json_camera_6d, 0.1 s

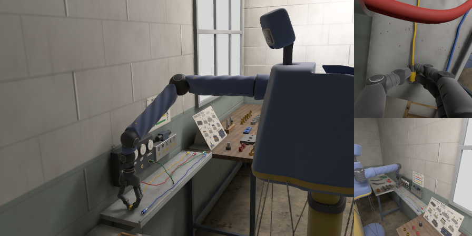R -236 446 1644, 3 97 24, 97 2 -24, 7, tips 0 -16 175, 15 11 177, -15 15 177. Base. Camera 841, -4 -97 -24
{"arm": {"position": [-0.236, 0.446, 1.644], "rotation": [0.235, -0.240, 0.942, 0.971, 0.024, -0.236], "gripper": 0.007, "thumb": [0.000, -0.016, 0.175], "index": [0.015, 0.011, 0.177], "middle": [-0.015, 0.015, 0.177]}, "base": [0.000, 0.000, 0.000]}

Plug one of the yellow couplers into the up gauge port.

{"arm": {"position": [-0.229, 0.418, 1.633], "rotation": [0.269, -0.224, 0.937, 0.963, 0.083, -0.257], "gripper": 0.000, "thumb": [0.000, 0.013, 0.158], "index": [0.015, -0.013, 0.165], "middle": [-0.015, -0.009, 0.166]}, "base": [0.000, 0.000, 0.000]}
